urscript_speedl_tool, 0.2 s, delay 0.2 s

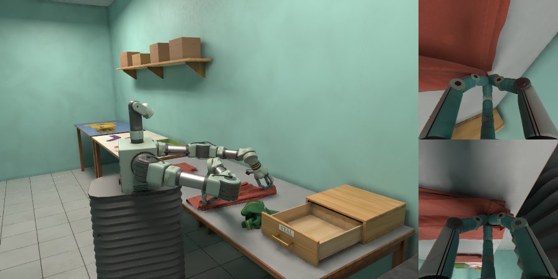R -34 653 1558, -22 93 30, -98 -19 -10, 2, tips 0 -10 143, 8 4 143, -8 4 143. L 338 639 1743, 51 84 18, 8 -26 96, 0, tips 0 10 143, 7 -4 142, -4 -4 141. Base. Camera 691, 0 20 98, 100 3 0

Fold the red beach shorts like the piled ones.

speedl(in_tool([-0.073, 0.046, -0.017, -0.19, -0.32, -0.18]), a=5) # right
rq_move(205) # right
set_thumb([0.000, 0.000, 0.000]) # right
set_index([0.000, 0.000, 0.000]) # right
set_middle([0.000, 0.000, 0.000]) # right
speedl(in_tool([0.037, 0.102, -0.088, -0.19, 0.11, 0.11]), a=5) # left
rq_move(208) # left
set_thumb([0.000, 0.000, 0.000]) # left
set_index([0.000, 0.000, 0.000]) # left
set_middle([0.000, 0.000, 0.000]) # left
set_base([0.000, 0.000, 0.00])
